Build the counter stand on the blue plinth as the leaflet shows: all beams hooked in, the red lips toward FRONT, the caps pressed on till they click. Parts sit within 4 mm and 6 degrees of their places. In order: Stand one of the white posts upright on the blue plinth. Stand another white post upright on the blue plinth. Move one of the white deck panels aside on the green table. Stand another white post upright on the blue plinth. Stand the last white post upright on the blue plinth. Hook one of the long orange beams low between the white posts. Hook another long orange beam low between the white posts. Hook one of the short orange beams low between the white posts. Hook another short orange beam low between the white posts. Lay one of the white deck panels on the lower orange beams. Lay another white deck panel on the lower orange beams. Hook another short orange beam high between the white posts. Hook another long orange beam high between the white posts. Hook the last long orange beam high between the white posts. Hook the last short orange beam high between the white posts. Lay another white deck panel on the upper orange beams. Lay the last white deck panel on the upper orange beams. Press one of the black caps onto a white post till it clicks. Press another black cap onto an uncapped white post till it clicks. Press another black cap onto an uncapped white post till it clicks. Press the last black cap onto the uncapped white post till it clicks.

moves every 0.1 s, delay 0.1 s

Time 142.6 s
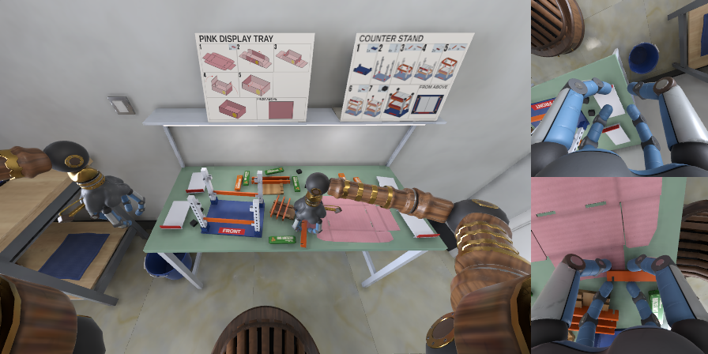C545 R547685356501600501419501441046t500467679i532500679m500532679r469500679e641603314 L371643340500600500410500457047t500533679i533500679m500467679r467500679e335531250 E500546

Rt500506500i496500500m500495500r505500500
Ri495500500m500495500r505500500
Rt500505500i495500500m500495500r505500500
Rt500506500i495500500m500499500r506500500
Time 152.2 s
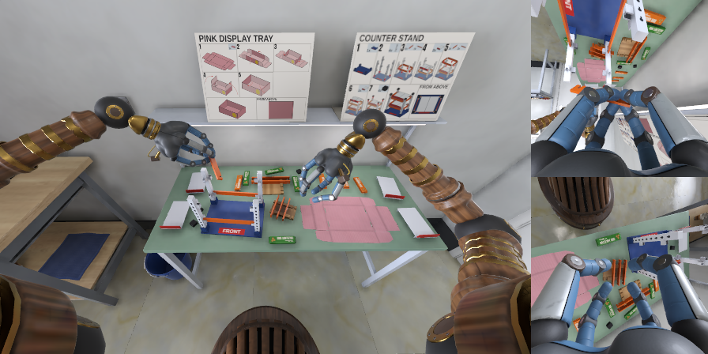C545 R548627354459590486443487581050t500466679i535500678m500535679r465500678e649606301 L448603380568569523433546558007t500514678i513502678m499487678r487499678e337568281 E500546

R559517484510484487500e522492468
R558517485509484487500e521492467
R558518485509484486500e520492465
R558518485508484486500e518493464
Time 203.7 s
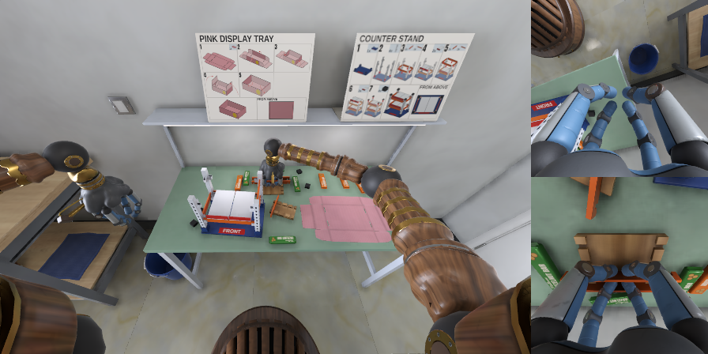C545 R508683421500598519427487568017t500482679i519500679m500518679r482500679e592601345 L371643339500600500410500457022t500521679i521500678m500480679r479500679e331553245 E500546

Rt500506500i494500500m500494500r506500500
Rt500503498i495500498m500495498r504500498
Rt500507495i489500493m500489493r511500493
Rt500511493i483500489m501483489r517499489
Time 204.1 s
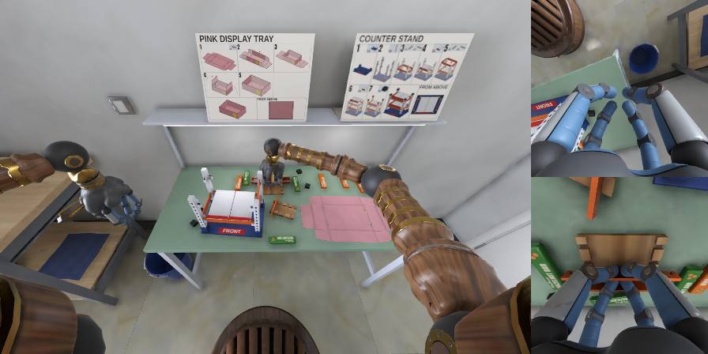C545 R508683421500598519427487568011t500484680i516500680m499515680r485501680e592602346 L371643339500600500410500457022t500521679i521500678m500480679r479500679e331553245 E500546

Rt500512493i483501489m502483489r517498489
Ri486503492r515498491
Rr515497491
Ri487504492
hold
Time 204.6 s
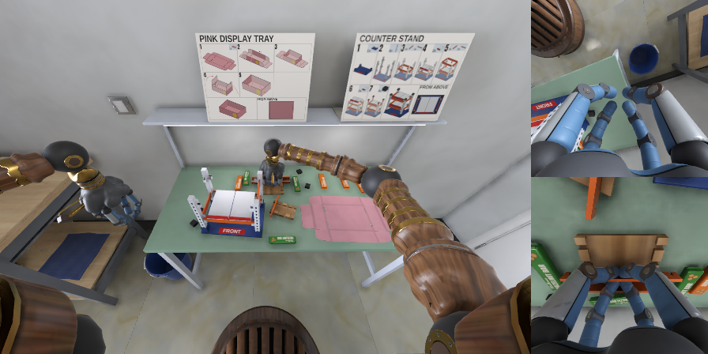C545 R508683421500598519427487568008t500486678i513498677m499513678r487501678e592602345 L371643339500600500410500457022t500521679i521500678m500480679r479500679e331553245 E500546

hold
R500488500
R500473498i487505493m503484490r515495491
R497460492499498501500e505482504
R493453485497496502500t500509495i489506494m503486492r513495492e506479504
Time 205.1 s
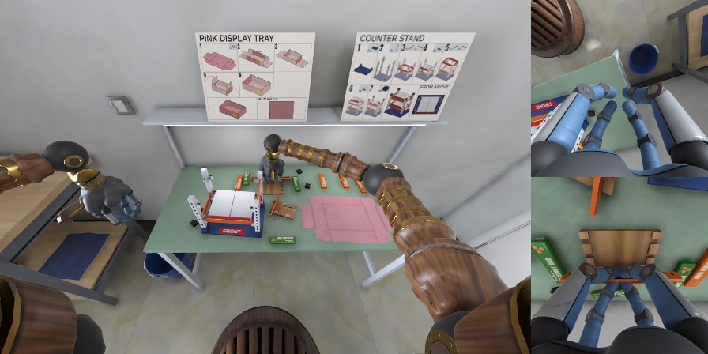C545 R507673419499598519427487567008t500486678i513498677m499513678r487501678e594597346 L371643339500600500410500457022t500521679i521500678m500480679r479500679e331553245 E500546

R487449481495495503500t500511494i487507492m503484490r515495491e500478506
R479449478494494503500r515494491e492478508
R468453478493495501500m504484490
R460458479494498499500
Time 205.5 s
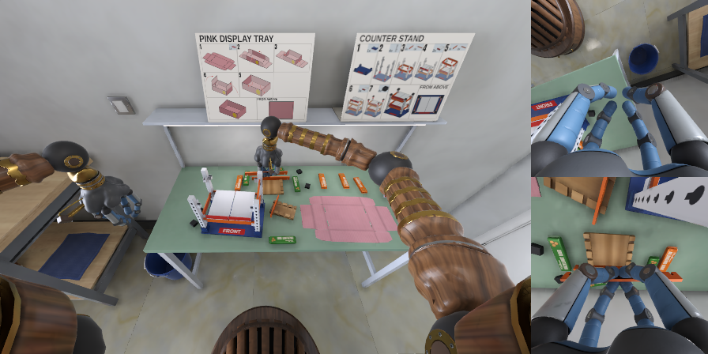C545 R498652410495599511422489562008t500486678i513498677m499513678r487501678e591588349 L371643339500600500410499457022t500521679i521500678m500480679r479500679e330553245 E500546

R454464480495500498500
R453466479495501497500e453478512
R454468477495501497500t499511494i488508492r515493490e452477510
R458469477496502498500e457483506
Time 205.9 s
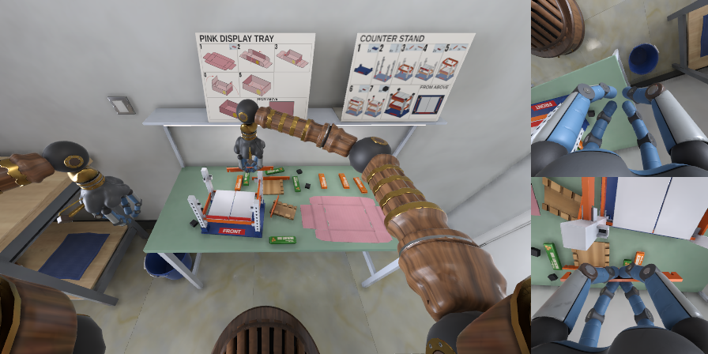C545 R478637401499600504423497563008t500486678i513499677m499513678r487501678e573578354 L371643339500600500410499457022t500521679i521500678m500480679r479500679e331553245 E500546

R467475479497502499500e466489503
R477481484498501500500e474491502
R488490490499501500500t499510494i488509493m505484490r515492491e484494501
hold
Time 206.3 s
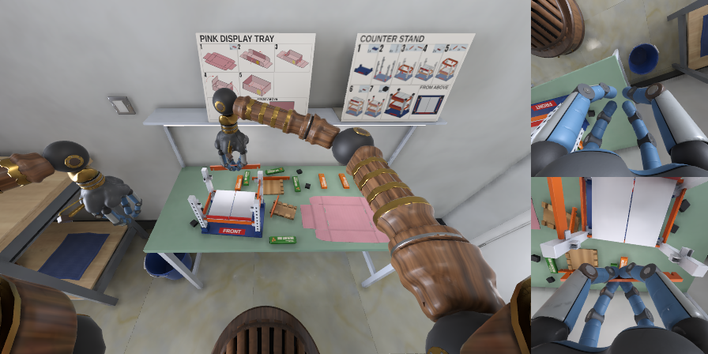C545 R467629394500600500424500565008t500486678i513499677m499513678r487501677e563574355 L372643339500600500410500457022t500521679i521500678m500480679r479500679e331553245 E500546

hold
hold
hold
Rt499511494i488510493r515491491
R501499495
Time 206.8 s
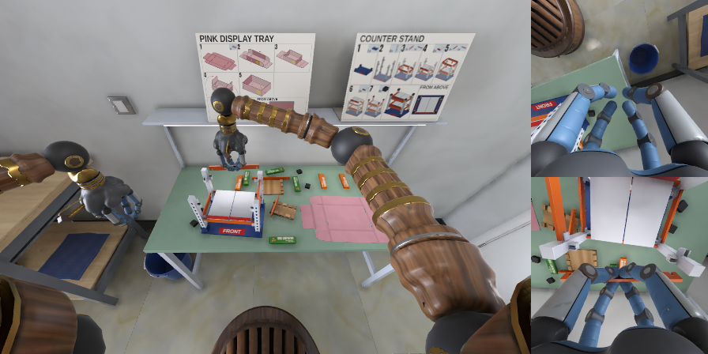C545 R467630394500600500424500565008t500486678i513499677m499513678r487501678e563574355 L371643339500600500410500457022t500521679i521500678m500480679r479500679e331553245 E500546

R501500489500500499500
R501500487
R500500487t499511494m506484490r515490491
R499501490500502500500
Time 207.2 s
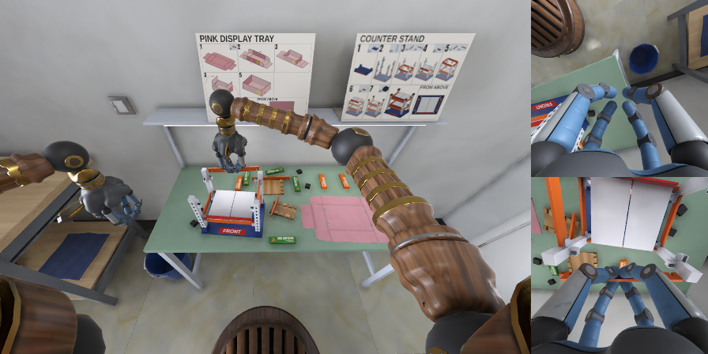C545 R467630390501600500424501565008t500486678i513499677m499513678r487501678e564575355 L372643339500600500410500457022t500521679i521500678m500480679r479500679e331553245 E500546

R497501494500503500500
R497501495500505500500t499511494
R498500492500507500500t499511494
R500500491500507500500t499511494
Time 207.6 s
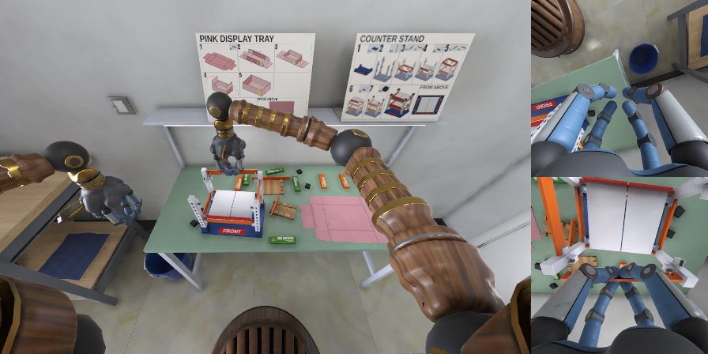C545 R465631387501600500429501570008t500486678i513499677m499513678r487501678e563576355 L371643339500600500410500457022t500521679i521500678m500480679r479500679e331553245 E500546

R501500493500506500500t499511494
R502501496t499511493
R502502498t499511493
R502504498500501500500t499511493m507483489
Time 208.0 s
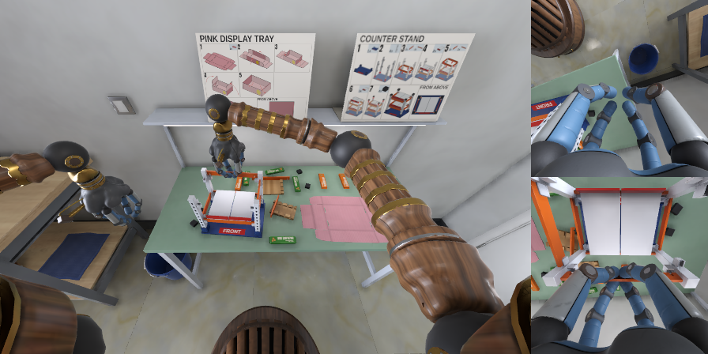C545 R465632385502600500434501575008t500486678i513499677m499513678r487501678e563578354 L372643339500600500410500457022t500521679i521500678m500480679r479500679e331553245 E500546

R502505498t499511494
R502508499t499511494e499501500
R501512499t498511494
R501510499t498511494
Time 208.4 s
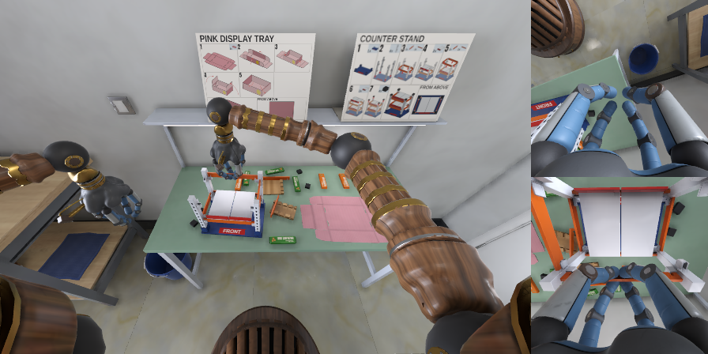C545 R466635385502600500434501575008t500486678i513499677m499513678r487501678e564579354 L372643339500600500410500457022t500521679i521500678m500480679r479500679e331553245 E500546

R501505499t498511494
Rt498511494
Rt498511494
R501501499t498511494
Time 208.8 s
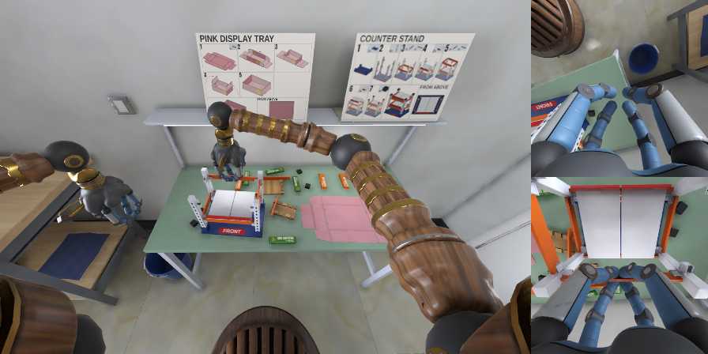C545 R465637385502600500434501575008t500486678i513499677m499513678r487501678e564579354 L371643339500600500410500457022t500521679i521500678m500480679r479500679e331553245 E500546

Rt499506497i494504497m504491495r508496496
Rt500499500i499500500m500499500r501500500
Ri501500500m500501500r499500500
Rt500498500i502501500m500501500r498499500
Ri503501499m501502499r498499499
Rt500497500i503501500m501503500r497499500
Ri503501500m501503500r497499500
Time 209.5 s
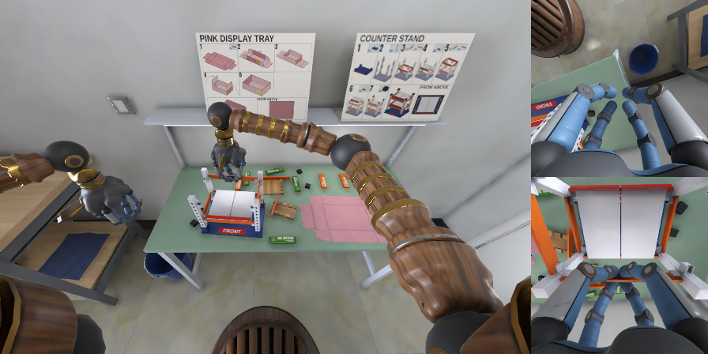C545 R465637385502600500434501575013t500483678i516498677m498515678r484501678e564580354 L372643339500600500410500457022t500521679i521500678m500480679r479500679e331553245 E500546

Rt500498499
R501492498t500500499i500501500r499500500
R501480499t500500501i501501501
R507476507501498501500t500500501m501501501r499500501
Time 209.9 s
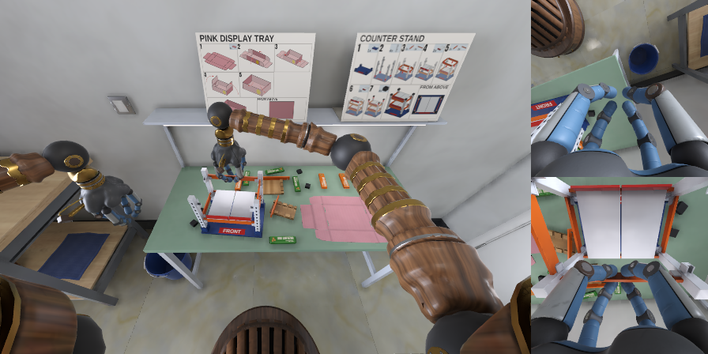C545 R465635385502600500434501575017t500481678i518499677m499518678r482501678e564578354 L371643339500600500410500457022t500521679i521500678m500480679r479500679e331553245 E500546

R519482520504496501500i501500501
R530493531506495501500i501500501r499499501e520493500
R538505537508494501500t500499500m500501500e529498498
R543517535510493501500e538505495
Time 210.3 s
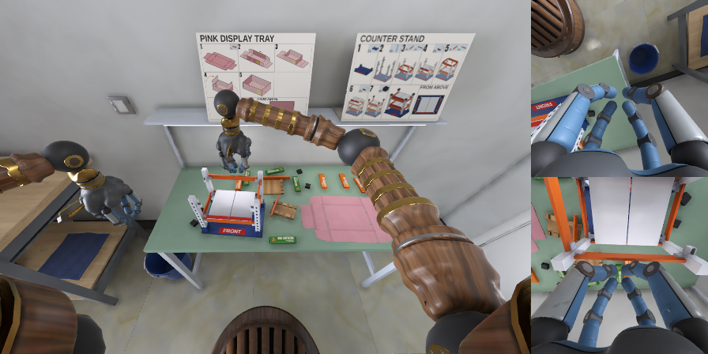C545 R474629396500600507430495571019t500481679i519500679m500519679r481500679e574575354 L372643339500600500410500457022t500521679i521500678m500480679r479500679e331553245 E500546

R545525528511494502500
R545529524511495502500
R544532524510496502500
R539537525510498502500e533522487
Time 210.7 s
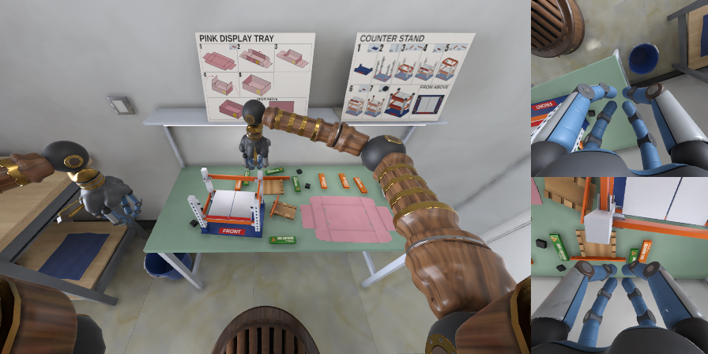C545 R493641410496598522424483563020t500480679i519500679m500520679r481500679e593583350 L371643339500600500410500457022t500521679i521500678m500480679r479500679e331553245 E500546

R531541527510500501500e522521489
R523544529511502500500e509523492
R516546530511504499500e498525495
R510541526510505499500e493522497
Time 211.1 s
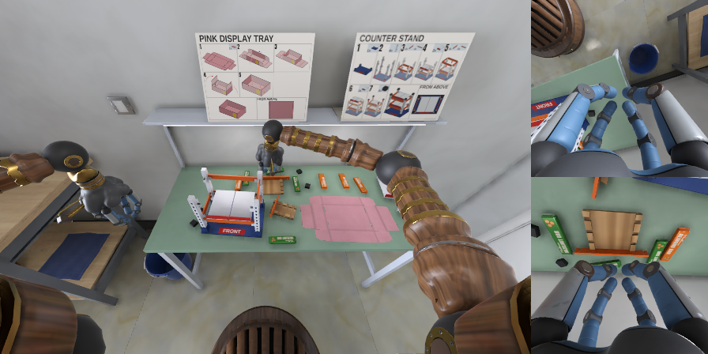C545 R505660423496593536425473560020t500480679i519500679m500520679r481500679e599593346 L371643339500600500410500457022t500521679i521500678m500480679r479500679e331553245 E500546

R506532520508504499500
R503520512506503499500
R501508504
hold
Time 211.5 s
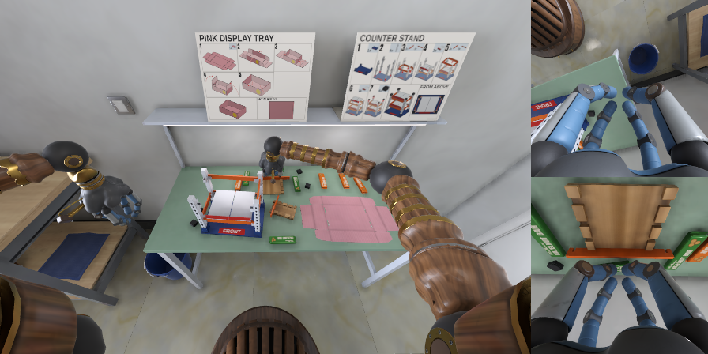C545 R508672432500589545427469561020t500480679i519500679m500520679r481500679e597598345 L371643339500600500410500457022t500521679i521500678m500480679r479500679e331553245 E500546

hold
hold
R501503496494500500500
R501506493488500500500
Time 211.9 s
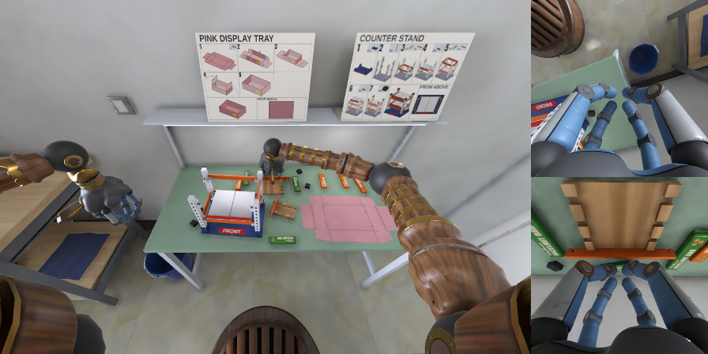C545 R508672431500590544427469561020t500480679i519500679m500520679r481500679e596598345 L371643339500600500410500457022t500521679i521500678m500480679r479500679e331553245 E500546

R500506493486500501500
R500507493488500501500
R501510496493500500500
R501514498e491505501
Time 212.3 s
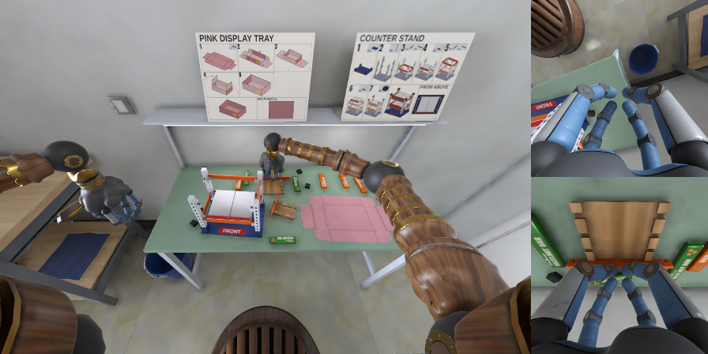C545 R508676428499596527427481566020t500480679i519500679m500520679r481500679e591598346 L371643339500600500410500457022t500521679i521500678m500480679r479500679e331553245 E500546

R501516499e494505500
R502515499
R501509499
hold
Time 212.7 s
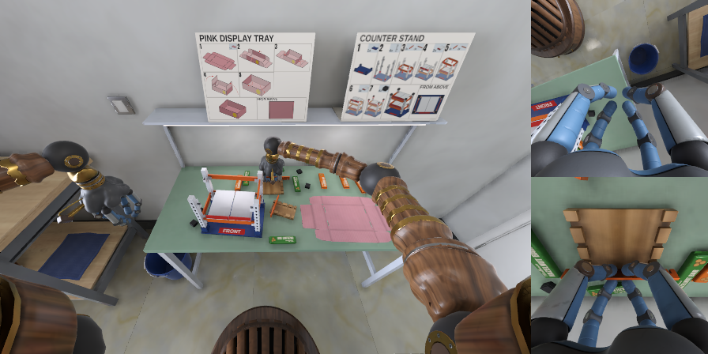C545 R508682428499597526427482566019t500481678i519500679m500520679r481500679e590600346 L371643339500600500410500457022t500521679i521500678m500480679r479500679e331553245 E500546

Rt500504501i495500500m500495500r505500500
hold
Rt500504501i495500500m500495500r506500500
Rt500501500i498500499m500498499r503500499
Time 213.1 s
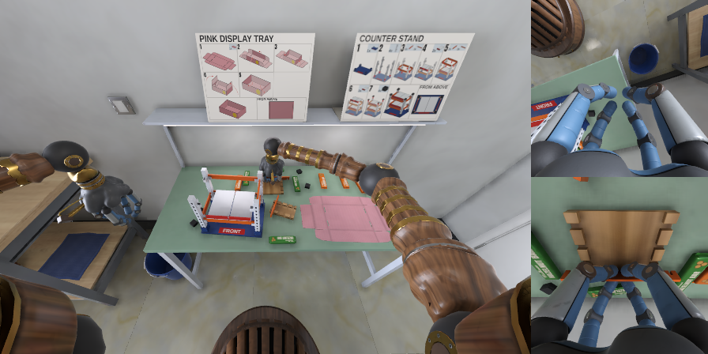C545 R508682428500597526427482566014t500484679i516500680m500517680r483500680e590600346 L371643339500600500410500457022t500521679i521500678m500480679r479500679e331553245 E500546

Rt500505497i492500495m500491495r509500495
Rt500509494i485500491m501485491r515499490
Rt500512493i483501490m501483490r518499489
Rr516498490
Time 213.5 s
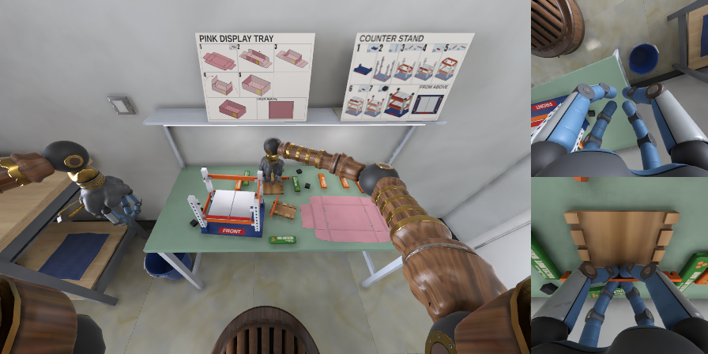C545 R508683428500597526427482566009t500485678i513498677m499514678r487501678e590600346 L371643339500600500410500457022t500521679i521500678m500480679r479500679e331553245 E500546

Ri486503492r515497491
Ri487504492m503486491
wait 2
R500487499
R499472497i487505492m503486492r515495491
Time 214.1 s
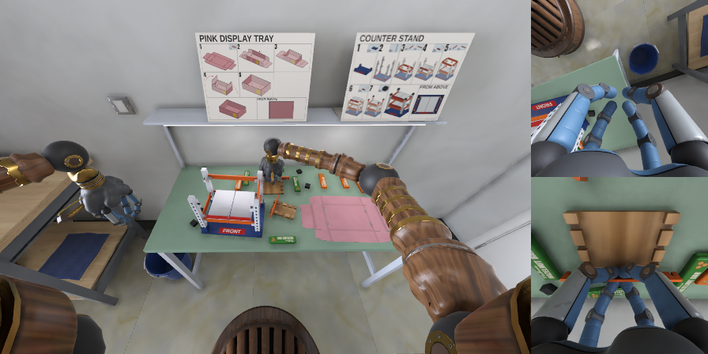C545 R508682428500597526427482566008t500486678i512498677m499513677r487501678e590600346 L371643339500600500410500457022t500521679i521500678m500480679r479500679e331553245 E500546

R497458487501498501500e511482502
R493451475501495501500t500509494i489505493m503488493r513494492e514478502
R489447469500493500500t500511494i487505493m504486492r515494491e510477503
R485446469498493500500i487506492e502476505
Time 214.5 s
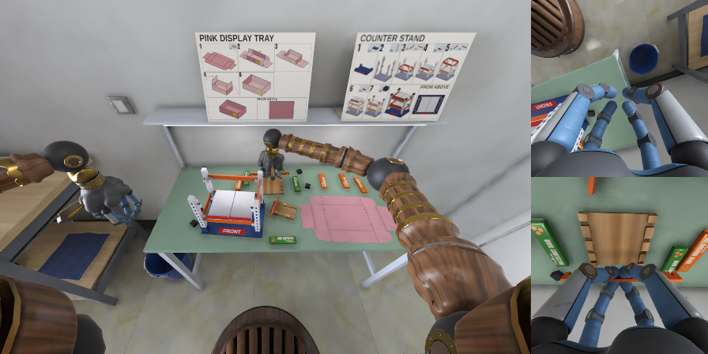C545 R505664421497596527424480562008t500486678i513498677m499513677r487501678e597591347 L371643339500600500410500457022t500521679i521500678m500480679r479500679e331553245 E500546

R479447470496494499500e492474508
R474448470494495499500r515493491e484472510
R470450469494495499500
R468451468494496498500
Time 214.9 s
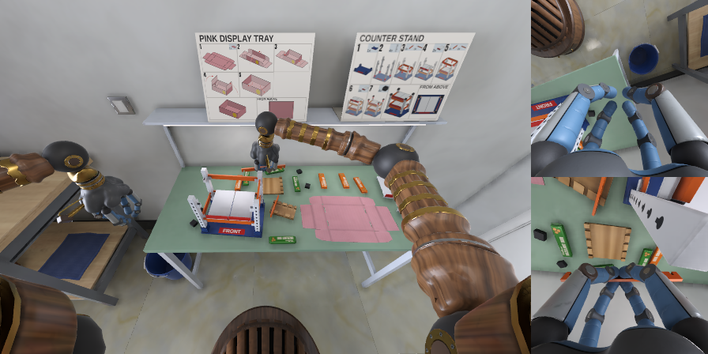C545 R495641408496597522419484556008t500486678i513498677m499513677r487501678e592579350 L371643339500600500410500457022t500521679i521500678m500480679r479500679e331553245 E500546

R466456464494497498500
R465461460495498499500e467479509
R466467455495498499500e469482507
R467473450495499500500t500511493i487507492m504486492r515492491e471488505
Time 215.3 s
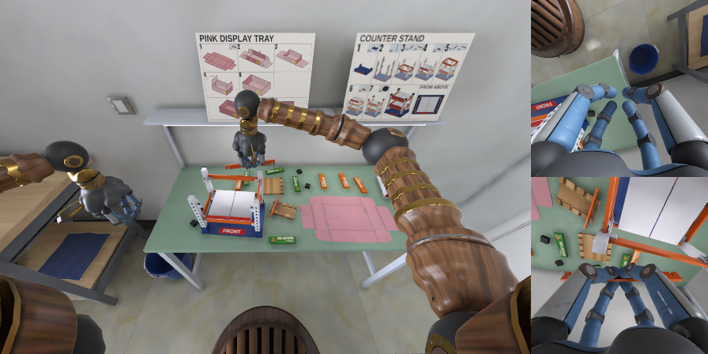C545 R481623391498599515416490554008t500486678i513498677m499513677r487501678e581570354 L371643339500600500410500457022t500521679i521500678m500480679r479500679e331553245 E500546

R468481446495500501500e473487505
R469488444495500501500e476480503 Le500502502
R471496441494501501500i487508492m505486492r515491491e476489503
R475502441494503501500e476501503
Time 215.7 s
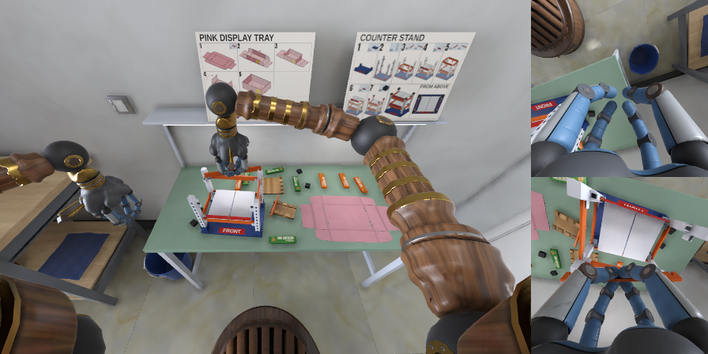C545 R467616368497600509416492554008t500486678i513499677m499513677r487501678e571564355 L371643339500600500410500457022t500521679i521500678m500480679r479500679e331552245 E500546

R483517442494505500500e479512502
R490525446495507499500e482517501 Le500504502
R497525457496507498500r515490491e487516500
R502522470497506498500
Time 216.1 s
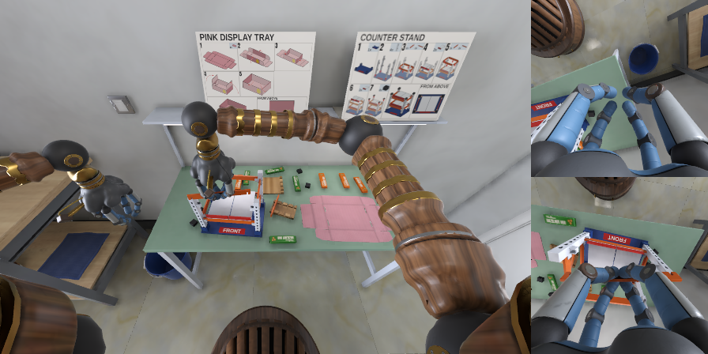C545 R460624344498600503421497562008t500486678i513499677m499514677r487501678e564569355 L372643339500600500410500457022t500521679i521500678m500480679r479500679e331552245 E500546

R503514484
R501504494499501500500
hold
R501499499499500500500i487509492m506486492
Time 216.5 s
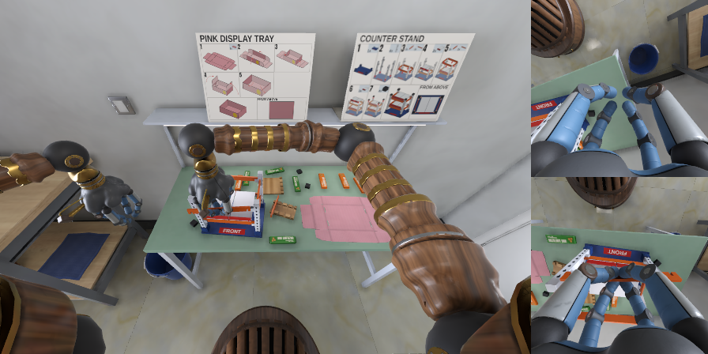C545 R461629338500600501424500565008t500486678i513499677m499513677r487501678e563571355 L372643339500600500410500457022t500521679i521500678m500480679r479500679e331553245 E500546

R502499500
R504500506
R505501512500499501500
R505501513
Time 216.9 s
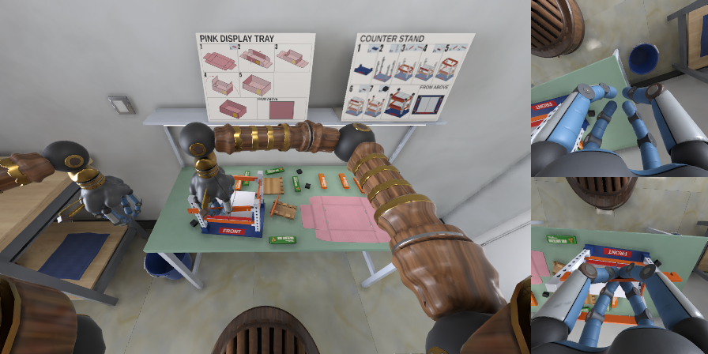C545 R462629340500600500424500565008t500486678i513499677m499514678r487501678e565572355 L372643339500600500410500457022t500521679i521500678m500480679r479500679e331553245 E500546

R504500510
R505500505501502500500
R506501502501504500500t499511493i488510493m507486492
R504501504500506500500
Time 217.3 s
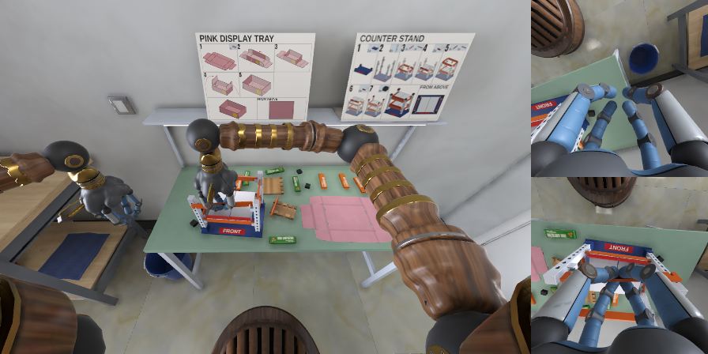C545 R463630344499600500425499566008t500486678i513499677m499514678r487501678e567573355 L371643339500600500410500457022t500521679i521500678m500480679r479500679e331553245 E500546

R502500506500507500500
R502500506500507500500
R502501504500505500500
R500502501
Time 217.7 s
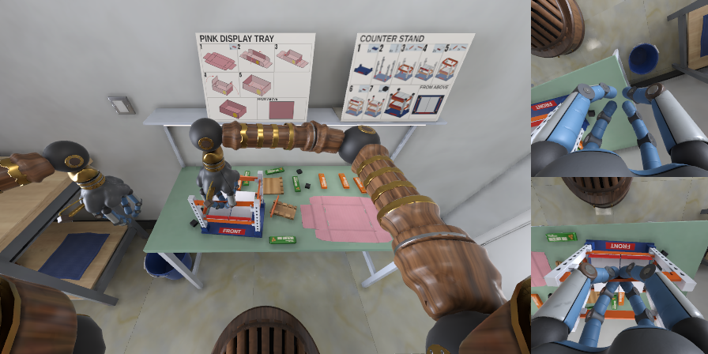C545 R464631347500600500432500573008t500486677i513499678m499514678r487501678e568574355 L372643339500600500410500457022t500521679i521500678m500480679r479500679e331553245 E500546

R499503499501501500500
R500504499
R501506499e500502500
R501510499e501503500
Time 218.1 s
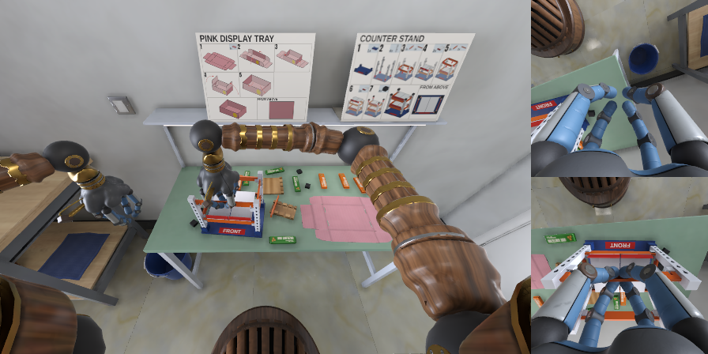C545 R463633348500600500433500574008t500486677i513499678m499514678r487501678e567574355 L372643339500600500410500457022t500521679i521500678m500480679r479500679e331553245 E500546

R501512498
R501508498
hold
Rt499511493i487510492m508486491r514490491
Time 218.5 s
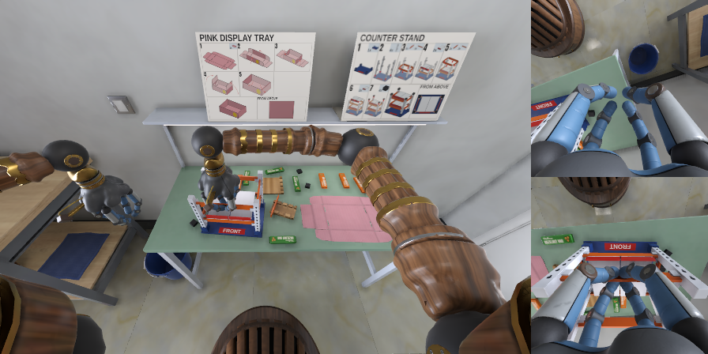C545 R463636347500600501433499574008t500486677i513499677m499514678r487501678e567575355 L371643339500600500410500457022t500521679i521500678m500480679r479500679e331552245 E500546

hold
R501501499t499509495i490507494m504489494r511493493
Rt500503498i497503498m502496498r504497498
Rt500499500i501500500m500501500r499500500
Rt500499500i502500500m500501500r499500500
Rt500498500i502501500m501502500r498500500
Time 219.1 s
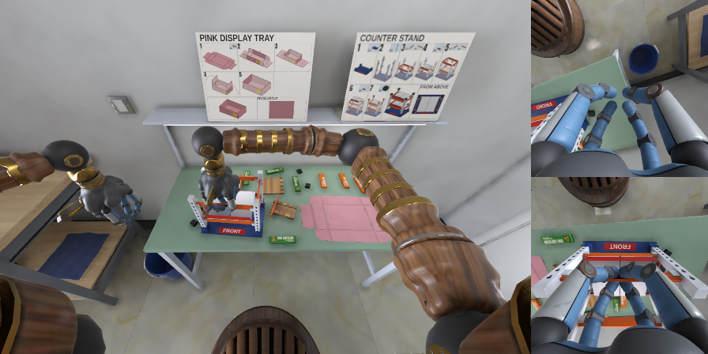C545 R463636347500600501433499574011t500484678i514498677m498515678r485502678e567575355 L371643339500600500410500457022t500521679i521500678m500480679r479500679e331552245 E500546

Rt500498500i503501500m501502500r498499500
Rt500497500i503501500m501503500r497499500
Ri503501500m501503500
R501497499t500500499i500501500m501500500r500499500
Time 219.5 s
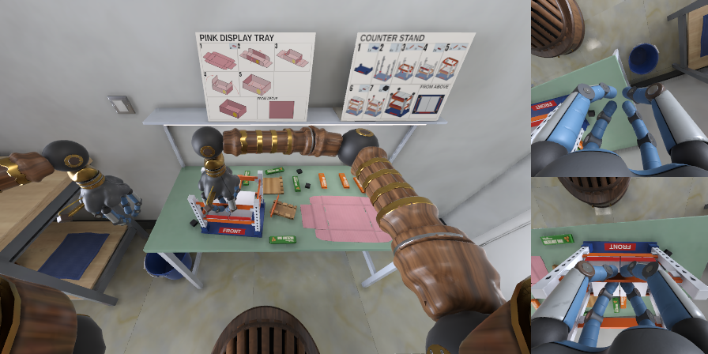C545 R463637347500600500433499574017t500481678i517499677m499518678r483501678e567576355 L372643339500600500410500457022t500521679i521500678m500480679r479500679e331552245 E500546

R502485499t500501500i501500500m500500501r499500500
R505474500500498501500t500500501i501500501m500501501r499500501
R519472508500492501500t500498501m501501500r499499500
R536476518501485502500i502501502m501501501r498499501e535488497
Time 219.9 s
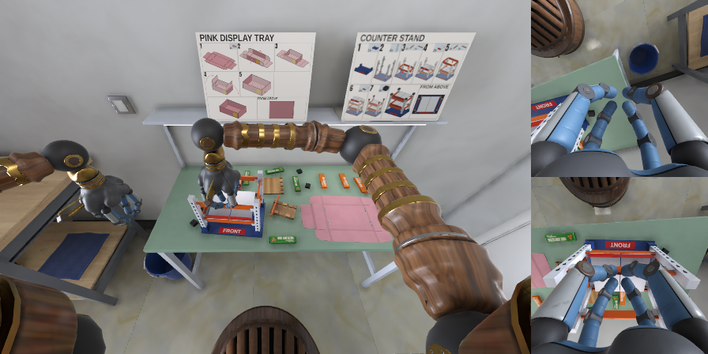C545 R467628349499600501429499570018t500481678i518499678m500518678r482501678e571572355 L372643339500600500410500457022t500521679i521500678m500480679r479500679e332552245 E500546

R549484523501479503500t500499501i501501501e551494493
R557493525502475503500e559504488
R560502524503474503500e562511483
R559510521503474503500e559515479
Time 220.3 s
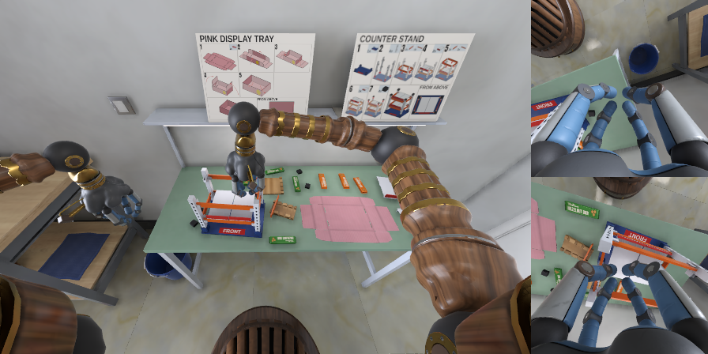C545 R489625360493600503409492541020t500480679i519500679m500519679r481500679e597573350 L371643339500600500410500457022t500521679i521500678m500480679r479500679e331553245 E500546

R556521519503473503500e554518476
R550530519504472503500
R541541520505472502500
R530549520505472501500e525527480
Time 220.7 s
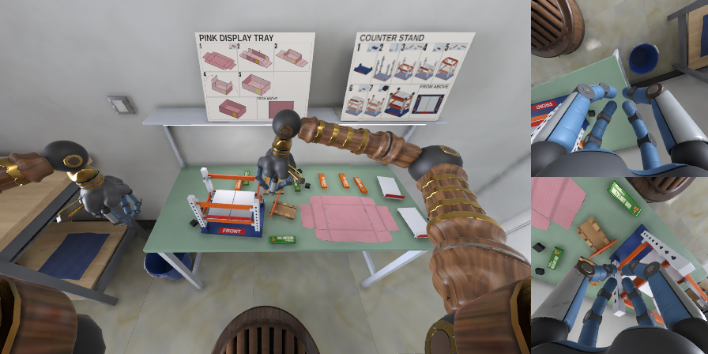C545 R511638370486599504401486499020t500480679i519500679m500519679r480500679e619583338 L371643339500600500410500457022t500521679i521500678m500480679r479500679e331552245 E500546

R516555520505473500500e509523489
R504554521505475498500
R497545517504480498500
R494533512503486498500
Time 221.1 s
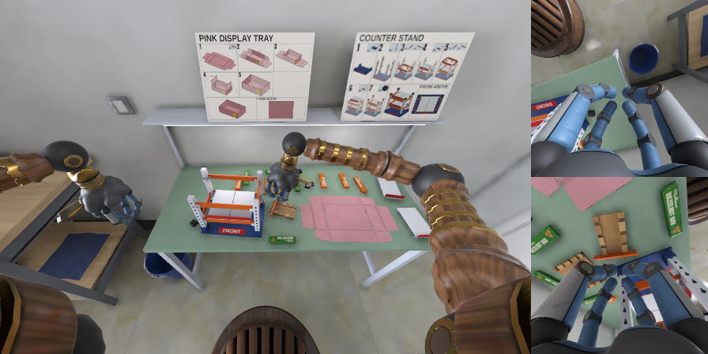C545 R514661379486599504408488462020t500480679i519500679m500519679r480500679e620593335 L371643339500600500410500457022t500521679i521500678m500480679r479500679e331553245 E500546

R496517506502492499500
hold
R500499499
hold
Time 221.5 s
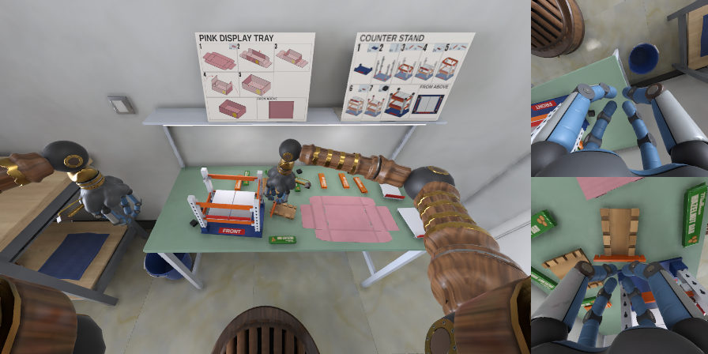C545 R513665381487599504411490455020t500480679i519500679m500519679r480500679e618594336 L371643339500600500410500457022t500521679i521500678m500480679r479500679e331553245 E500546

R500501499
R500511499
R500521499e497509499
R501523499
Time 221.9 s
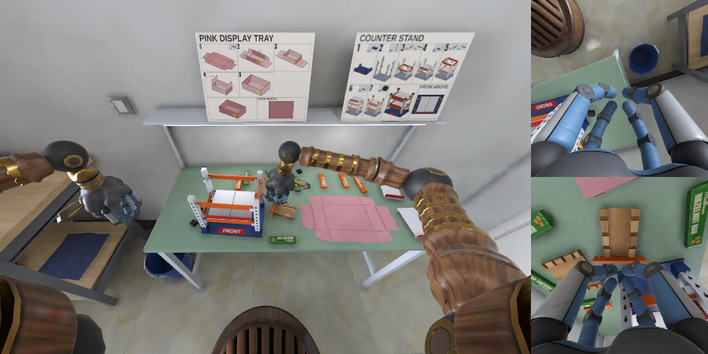C545 R512670381487599504411490455020t500480679i519500679m500519679r480500679e618596336 L371643339500600500410500457022t500521679i521500678m500480679r479500679e331553245 E500546

R501519499
R501518499
R501517499501500500500
R501516499
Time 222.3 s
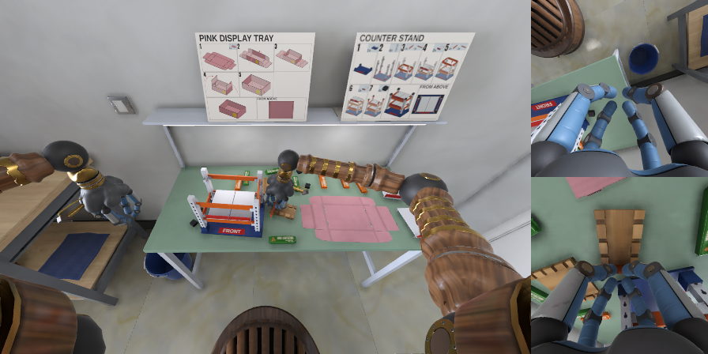C545 R512679381487599504411490455020t500480679i519500679m500519679r480500679e617601335 L371643339500600500410500457022t500521679i521500678m500480679r479500679e331553245 E500546

R501515499
R500509499
R501503499
Ri502501501m500501500
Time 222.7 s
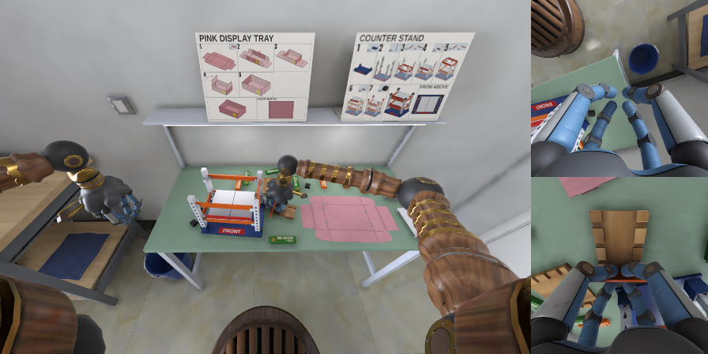C545 R512683381487599505411490455017t500482678i518500678m500518679r480500679e616603334 L371643339500600500410500457022t500521679i521500678m500480679r479500679e331553245 E500546

Rt500501501i499501501m500497500r503500500
Rt500503501i497500501m500495500r505500500
Rt500504501i496500501r505500500
Rt500499500i498500500m500499499r501500499
Rt500504497i493500496m501492496r507500496
